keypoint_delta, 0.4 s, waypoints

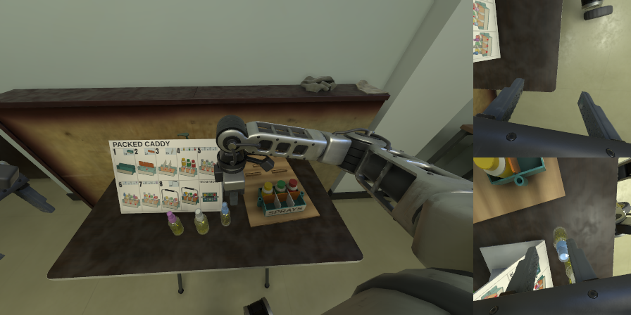R -11 386 276, 0 100 0, 11 0 -99, 40. L -392 286 130, 0 100 0, -12 0 -99, 75. Base. Head -19 41. Camera 527, 0 66 75, 100 0 0

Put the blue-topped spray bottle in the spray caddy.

R476497485500500500499500500 L500500500 B500500500
